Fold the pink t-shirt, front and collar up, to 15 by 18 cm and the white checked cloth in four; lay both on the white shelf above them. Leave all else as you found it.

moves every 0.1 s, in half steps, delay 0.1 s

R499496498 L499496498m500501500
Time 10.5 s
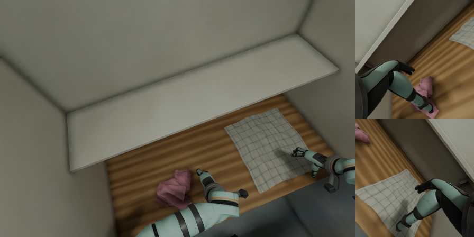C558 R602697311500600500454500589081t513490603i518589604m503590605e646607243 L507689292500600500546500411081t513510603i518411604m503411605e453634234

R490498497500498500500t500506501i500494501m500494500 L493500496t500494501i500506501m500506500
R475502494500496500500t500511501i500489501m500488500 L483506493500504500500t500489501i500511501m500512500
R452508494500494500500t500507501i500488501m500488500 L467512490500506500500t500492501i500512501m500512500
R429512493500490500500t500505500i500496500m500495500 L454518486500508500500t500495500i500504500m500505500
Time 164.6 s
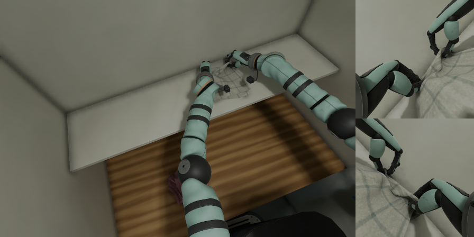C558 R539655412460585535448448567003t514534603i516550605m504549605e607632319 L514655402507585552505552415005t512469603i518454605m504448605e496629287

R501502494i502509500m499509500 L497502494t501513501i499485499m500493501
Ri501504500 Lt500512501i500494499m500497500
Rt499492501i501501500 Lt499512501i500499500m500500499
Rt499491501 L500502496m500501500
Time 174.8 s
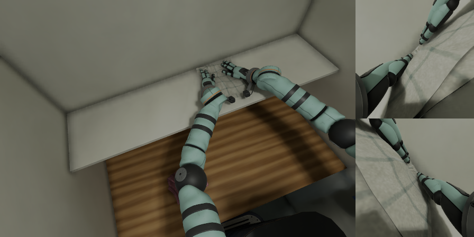C558 R544670402481594529450465579025t546587562i522621581m504629584e612642316 L513670391495594535514535407026t547413562i523379581m504369583e493637284

Li500501501m500503503
Lm500503504
Ri501499501
Rm500498502
R500500498 Li500501502m501504504
Lm501504505
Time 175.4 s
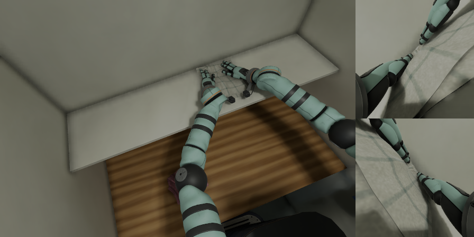C558 R544670402481594529450465579025t546587562i523621581m504629585e612642316 L513670391495594535514535407026t547413562i523379581m503370584e494637284

hold
Li500501500
Li500500499
R500500498m499498503 Lm501504505
Li500500499
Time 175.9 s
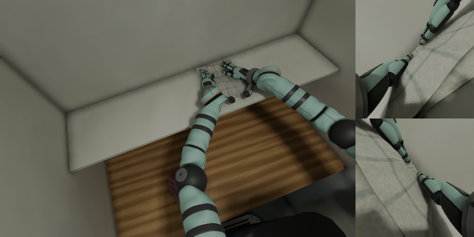C558 R544670402481594529450465579026t546587562i523621581m504630585e612642316 L513670391495593535514536408025t547413562i523380582m504370585e494637284

Rm499497503 Li500500499m501504504
Ri500499502m500498501 Li500500498m501504504
Rm500498502 Li500500498m501504503
Rm500497503 Li500499497m501504504
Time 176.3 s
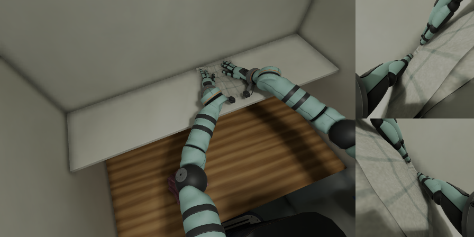C558 R544670402481594530450465579026t546587562i523621581m503630584e612642316 L513670391495593535514536408024t547413562i522380583m504372587e493637284

Ri500498502 Li500499496m501505503
Li500498494
Ri500498501m500497503 Li500498496m500503501
Rm500497504 Li500499500m500503502
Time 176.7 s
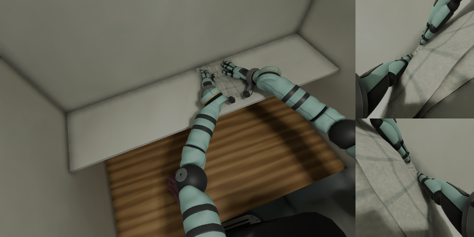C558 R543670402481594530450465579025t546587562i523621581m503629585e612642316 L513670391495593535514536408025t547413562i522380579m504371585e494637284

Li500499501m500505504
Li500502503m500506506
hold
Ri500499502m500496504 Lm500505506
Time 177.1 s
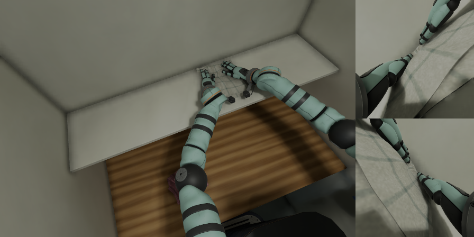C558 R544670402481594530450465579025t546587562i523620581m503629585e612642316 L513670391495594535514535407025t547413562i522379581m504372584e494637284

R502484496498500498500 L500486496m500505507
R502464496 L501466494m500506507
R503448488i500500501m500499501 L499450486m500504504e482482502
R507440475498500500500i500501499m500502498 L503442474496500500500m500498498
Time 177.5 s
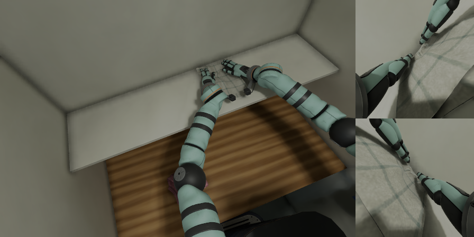C558 R544664402482594529449466579023t546587562i522620583m503626589e614641316 L513664390495594534514535407022t547413562i523380581m504377591e491635284

R511448449m500503497 L507448448
R514464421 L510462419m500496497
R514474403 L511476399m500497497
R513484395e539546476 L511486393
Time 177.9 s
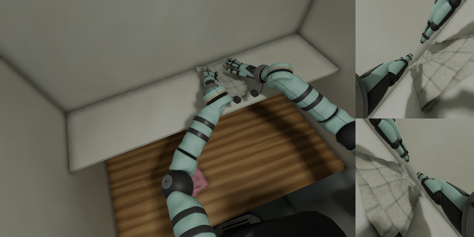C558 R547656386482594529450466579025t546587562i523620582m503629586e622649313 L515656374495594533514534407024t547413562i523380581m504372587e481642277

R511492397498498498500 L509492396e464540458
R508498402496498498500 L508498402496498498500e470534461
R504502404494498497500 L506502406494498499500
R502504404494496497500 L504506406494500499500
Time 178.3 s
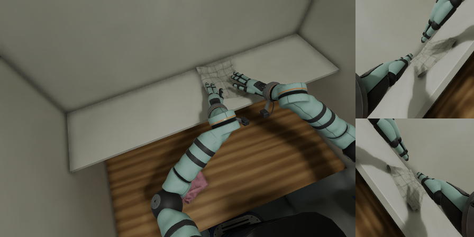C558 R549655364482595527448468579025t546587562i523620582m503629586e628658307 L517655352495595532514533407025t547413562i523380581m504371586e474650267

R500506405494496497500 L502506406494500499500
R498508405494498495500 L502506406492500499500
R496514407494496495500 L498514407490500499500e484530456
R493522411492496495500 L495524411490500499500e483528452
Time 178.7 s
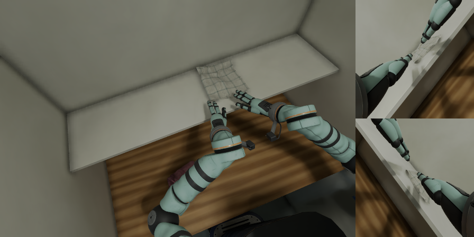C558 R549658344484596524446471579025t546587562i523620582m503629586e627665300 L517657332496596528514528405025t547413562i523380581m504371586e470658257

R490536419489496493500 L492538419488500499500
R487552428489494491500 L487552430486500499500
R487564446491496493500 L484566446486500499500
R487570467492498495500 L484572464490500499500
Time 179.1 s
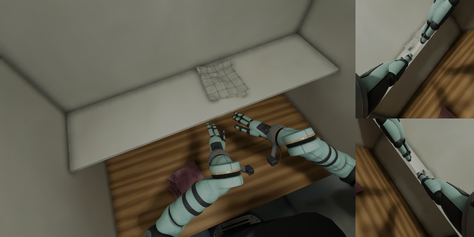C558 R546669328489598517442480579025t546587562i523620582m503629586e626672292 L514669316497598520514520403025t547413562i523380581m504371586e466664244

R490560481494498497500e514510485 L486560480494500499500
R495542489496500498500e511504493 L493542491496500500500
R498524496 L498522496
L500508496498500500500
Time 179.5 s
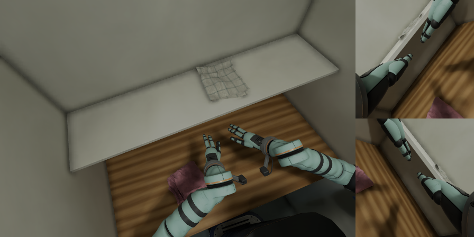C558 R545680326491599514441483579025t546587562i523620582m503629586e628674290 L512679313498599517514517403025t547413562i523380581m504371586e464666236

hold
hold
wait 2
L502496500
hold
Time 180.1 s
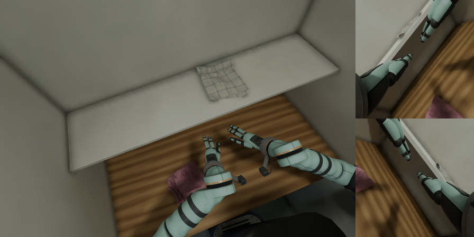C558 R545680326491599514441483579025t546587562i523620582m503629586e628674290 L512680313498599516514516402025t547413562i523380581m504371586e464666236

hold
R502496498
L502498498t505503502i499502503m500501501
Lt518520513i498510511m500507507
Lt516545528i497518516m500520515
Lt493567538i496525518m500527516
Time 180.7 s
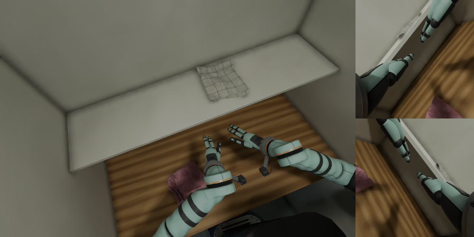C558 R545680326491599514441483579025t546587562i523620582m503629586e628674290 L512680314498599516514516402030t558423569i521385588m504376590e464666237

Lt456577530i497518511m500528512
Lt452557515i498514507
L502496498t469532501m500511502
Lt489514497
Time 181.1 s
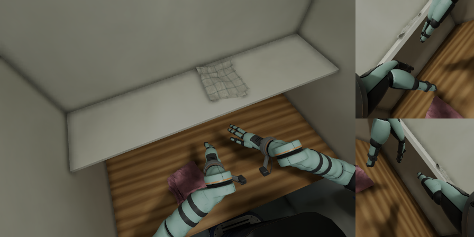C558 R545680326491599514441483579025t546587562i523620582m503629586e628674290 L512680314498599516514516402081t523502606i518410604m504407605e464666237

Lt493505498
Rt505497502i499498503
Rt518480513i498490510m500493507 Lt496501500
Rt516455528i497483515m500480514
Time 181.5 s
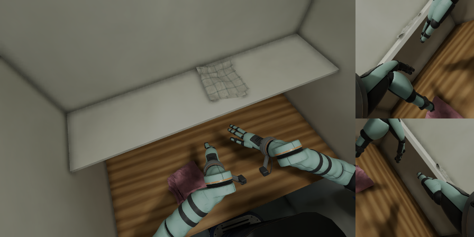C558 R545680326491599514441483579026t550585563i522619583m503628586e628674290 L512680314498599516514516402081t514510603i517411604m504410605e464666237

Rt493433538i497477517m500472517
Rt456424530i497478513m500472512
Rt452444515
Rt469468501m500489501
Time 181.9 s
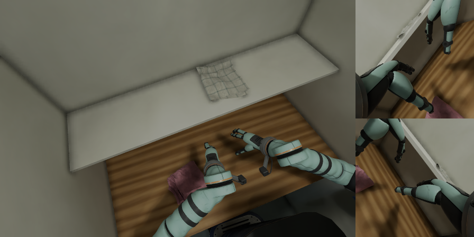C558 R545680326491599514441483579072t538511606i518593603m503597605e628674290 L512680314498599516514516402081t513511603i517411604m504410605e464666237

Rt489486497m500495500
Rt493499499i500498500m500496500 Lt500496501i500501500m499501500
R495504493498498500500t494508500i500493500m500493500 L497504494t500489501i500506501m499507500
R483514488496498502500t496514500i500489500m500488500 L487514487498498498500t500484501i500511501m500512500
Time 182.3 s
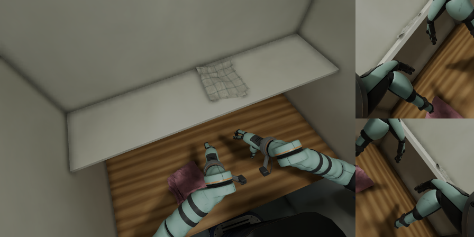C558 R544680326491599514441483579081t515493604i518586605m504589605e628674290 L512680313498599516514516402081t513509604i517412605m503411605e464666236

R470530481496496502500t499513500i500490499m500488500 L476530477498498496500t500487500i500514500m500512500
R457544471494496501500t500513500i500490500m500488500 L465546470499498494500t500488500i500512500m500512500
R449550467492494501500t500507500m500488500 L461552466497498494500t500494500i500512500m500512500
R447554464492494503500t500506500i500494500m500493500e478500500 L462554464495496493500t500494500i500506500m500510500e472486441
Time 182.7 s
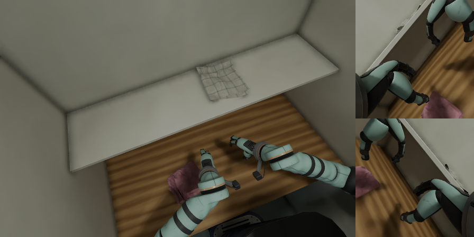C558 R537688321490599509439487578051t513509604i517572605m504574605e623675287 L506688308501599514517514402052t513492604i517428605m503426605e459665224

R453556467494494503500i500495500m500495500e484490514 L465556466497496494500i500505500m500505500
R457556469492494503500t500501500i500499500m500499500e481492510 L469558469497498494500t500494500i500503500m500501500
R459556472492494503500t500509499i500495499m500497499e476500498 L471558469495498493500t500501500i500501500m500501500
R459558470492494503500t500499500i500499500m500499500e473504489 L473558467497496494500t500497500i500503500m500502500
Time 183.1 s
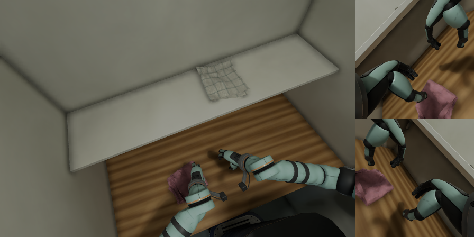C558 R525702314488599502436491576042t513513604i517567605m504568605e618674288 L498702301506599511519510402040t513486604i517435605m503433605e455662212

R459558468494494501500t500498500i500499500m500499500e469502489 L475558467496496496500t500501500i501500500m500501500
R461560468496492500500t500497500 L477560469496494498500
R465562470496492498500t500499500m500499500 L479562470496492500500i500499500
R467562470496492498500 L483562470496492500500
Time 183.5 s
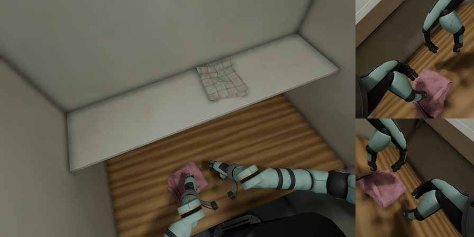C558 R516716307488599497432494573040t513513604i517566605m504566605e610675286 L492716294509599509524506403040t513487604i518435605m503434605e456663204

R467560470498490500500 L485562472496492500500
R471560471498492500500 L487562472496492500500
R478548476498494498500e466490496 L490548477498494500500
R486530484498496498500e475484511 L495530485498496502500
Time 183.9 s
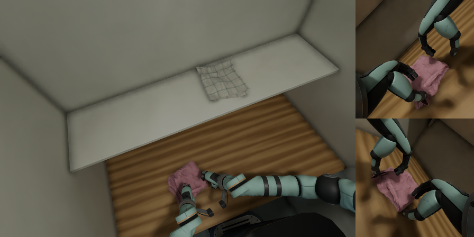C558 R508731300491599495427497568040t513513604i517566605m504566605e602674283 L487731288509599506530503405040t513487604i518435605m503434605e459666199

R495514493e487488513 L501516492
Re497496506
hold
R502496498
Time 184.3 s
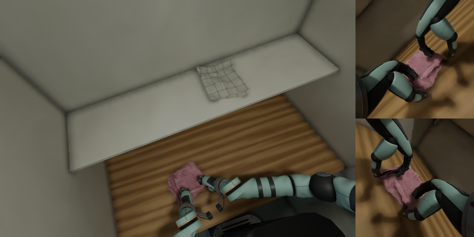C558 R507733299491599494427498568040t513513604i517566605m504566605e601672285 L487734287509599505530502405040t513487604i518435605m503434605e460667199

hold
R498500500 L500498500
R496504504500498502500e489490507 L498502502502500500500
R491510509502498502500e483482512 L496510504
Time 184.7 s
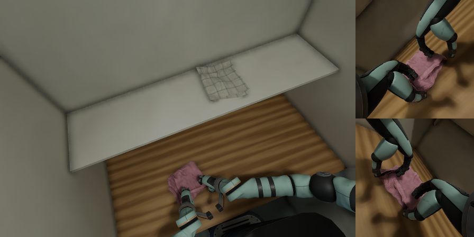C558 R506734299491599494426498568040t513513604i517566605m504566605e599671285 L487734287509599506530503405040t513487604i518435605m503434605e460667199

R489516513502500502500e475480511 L495516506502500500500
R491522513502500502500e473480509 L495520506502500500500
R495524510e473482505 L498524504502500500500
R497526506e474484501 L500526502
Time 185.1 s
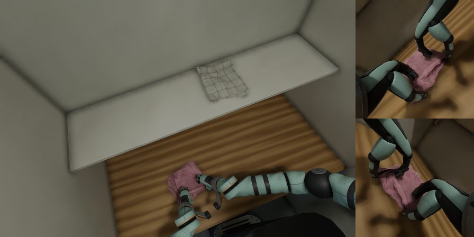C558 R504739302490599495426496567040t513513604i517566605m504566605e594667287 L485739288509599507530504405040t513487604i518435605m503434605e462668200

R500526502e475490493 L500526502
R502520502e481498490 L502522500
R502512500e487500489 L502512498
R502506498e493502493 L502506498
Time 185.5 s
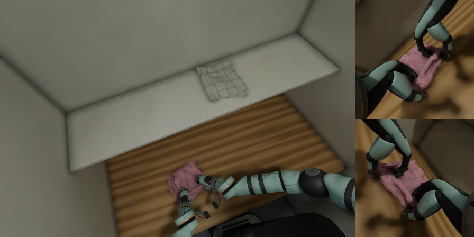C558 R503744303490599495426495567040t513513604i517566605m504566605e590666285 L485745289509599507530504405040t513487604i518435605m503434605e464670201

R502500498
hold
hold
hold
R502500498m500501501
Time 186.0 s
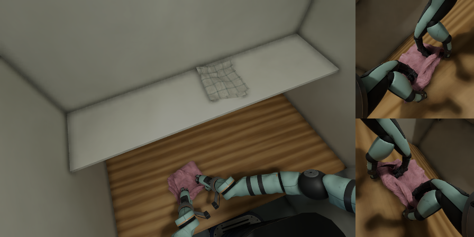C558 R503745303490599495426495567040t513513604i517566605m504565605e590666285 L485745289509599507530504405040t513487604i518435605m503434605e464670201

R502502498 L502500500
R502504498m499501501
hold
R502502498
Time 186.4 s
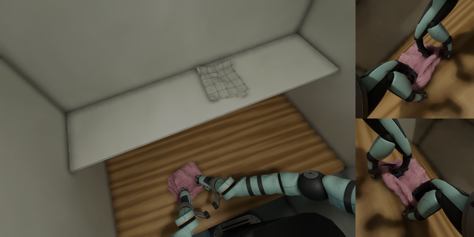C558 R503746303489599495426495567040t513513604i517566605m503566605e589666284 L485745289509599507530505405040t513487604i518435605m503434605e464670201

R502504500
R502502500 L502500498
Ri501500500m500501501
hold
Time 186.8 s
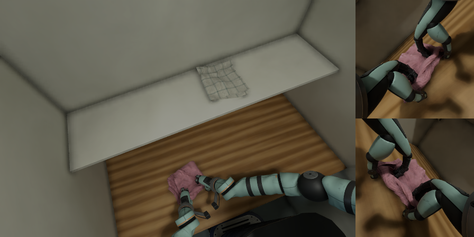C558 R503746303489599496426495567040t513513604i518566605m503565605e589666284 L485746289509599508530505405040t513487604i518435605m503434605e464671201

Lm500501500
Rm500502501
hold
Rm501502501
R504502498500502500500 L502500500502500502500
R504504498502502502500 L502502500506500503500
R504506498504502504500i499500500m500502501 L502504500510498503500
R504508498504502502500 L502504500510498503500
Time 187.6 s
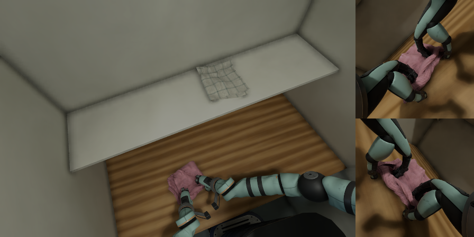C558 R503746303488599497427493568040t513513604i518566605m504565605e590667283 L485746289507599511531508405040t513487604i518435605m503435605e467672199

R504508500502502502500 L500504498506500503500m500499500
R504506500m500503501
Rm500503502 Li500499500
Ri500499500 L500502502500500500500
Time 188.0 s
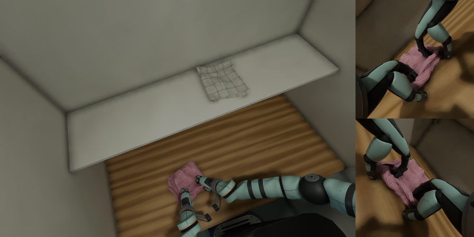C558 R503747303486599500428490568040t513513604i517566605m504566605e590668282 L485747289506599515531512406040t513487604i518435605m503434605e468673198

hold
Lt499500500m500499501
Rt500505500i500495500m500496501 Lt499495500i500505500m500504501
hold
Ri500495500m500495500 Lt500495500i500505500m500505500
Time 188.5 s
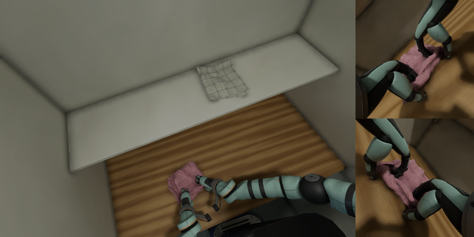C558 R503747303485599500428490568037t513515604i518564605m504565605e590668282 L485747289506599515531512406037t513485604i518436605m503436605e468673198

R504504500t500504500i500495500m500501500 Lt500496500i500505500m500505500
Ri500495500 Lt500496500i500505500m500505500
Rt500503500i500494500 Lt500496500i500505500m500505500
Rt500503500 Lt500496500i500505500m500505500
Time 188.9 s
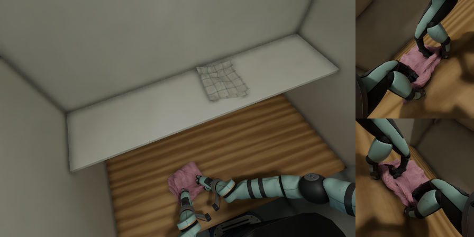C558 R503747303486599499428490568031t513520604i518562606m504564604e590668283 L485747289506599515531513406027t513480604i518442605m504440605e468673198

Rt500503500i500498499 Lt500496500i500506500
Rt500503500 Lt500496500i500506500m500504500
Rt500503500 Lt500496500i500507500m500504501
Rt499503500i500499500 Lt500496500i500507499m500504500
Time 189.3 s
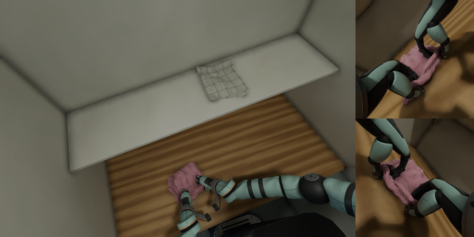C558 R503747303486599499428490568028t513523604i518562605m504564604e590668283 L485747289506599515531513406018t513476605i518447606m504444605e468673198

Rt499503500i499500500 Lt500496500i500508499m500505500
Rt500503500 Lt500495500i500508499m500505500
Rt500503500 Lt500495500i500507499
Rt500503500 Lt500495500i500508499m500504501
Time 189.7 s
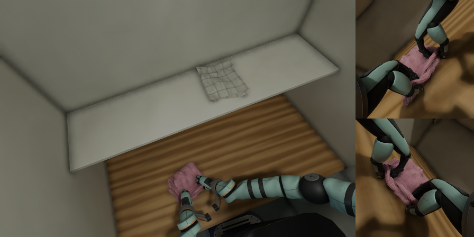C558 R503747303486599499428490568025t513526604i517563605m504565604e590668283 L485746289506599515531513406009t513472605i518453606m504448605e468673198

Rt500503500m500501501 Lt500494499i500503499m500505500
Rt500503500 Lt500493499m499500500
Rt500503500 Lt500492499m500499500
Rt500503500 Lt500495500i499503499m500501500
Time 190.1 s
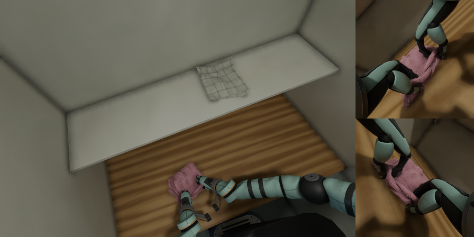C558 R503747303486599499428490568022t513529604i517563605m504565604e590668283 L485746289506599515531513406005t513469605i519453606m503449605e468673198

Rt500503500 Lt501486495i498512496m500506499
Rt500503500 Lt503473487i498521491m500511496
R504506500t500504500m500501501 L500502498t505464478i497529486m501515494
L500502498i498528485
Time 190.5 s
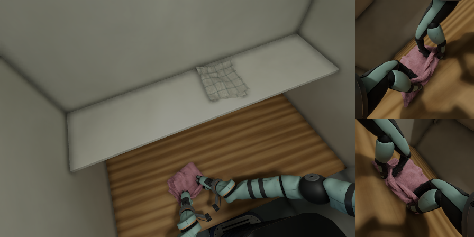C558 R503747303486599499428490568019t513532605i517563605m504565604e590668282 L485746289506599515531513406000t513466605i517454607m504453604e468673198

R504504500t499504500 Li497528485
Rt499505500 Lt505464478i497528485
Rt500505499
Rt500506499i500499500
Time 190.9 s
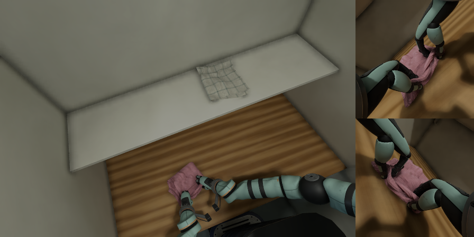C558 R503747303486599499428490568016t513535605i517563605m504565604e590668282 L485746289506599515531513406000t513467605i518455606m506454604e468673198

Rt501513494i500491498m500497500
Rt503525487i500482496m500492499
Rt504531479i500476492m500489498
Rt504525482i499478493
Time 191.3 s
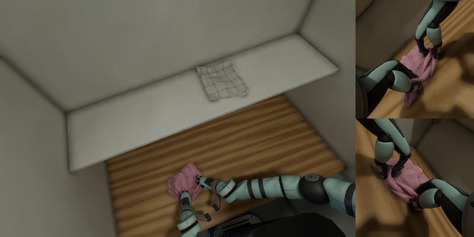C558 R503747303486599499428490568004t514545602i518560605m504563604e590668282 L485746289506599515531513406000t513467605i518455606m506454604e468673198

Rt504524483
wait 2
R504498502 L500498500
R504492502 L500492500
R504482502 L500482502
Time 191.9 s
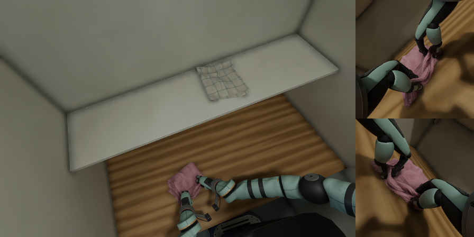C558 R503746303486599499428490568003t513546601i517560605m504562604e590668283 L485746289506599515531512406000t513467605i518455606m506454604e468673198

R502472504t504524484m500492498 L500474504
R502468504500498498500t504525484m500492498e507486525 L500470504
R502468502e505480531 L500468502
R502470502m500491498e505484525 L500470502
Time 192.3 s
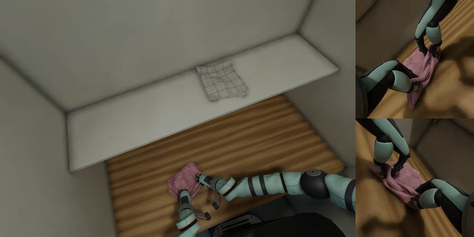C558 R503740304487599499427491568002t513546602i517561605m504561604e592665288 L485740290506599515531512406000t513467605i518455606m506454604e465670198

R502472502i500477492 L500472502
R502478502t504525483 L500478502
R502486500 L502486500
hold
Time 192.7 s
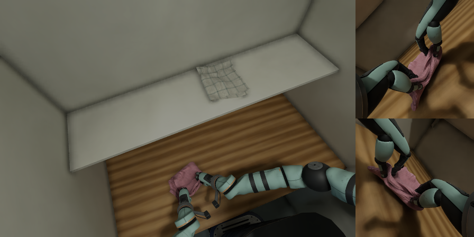C558 R503736304487599499427491568002t513546602i516561605m503561604e594664291 L484736291506599515531512406000t513467605i518455606m506454604e463669197

L502496498
hold
hold
R502488502500502500500 L500490504
R501478508 L499480508
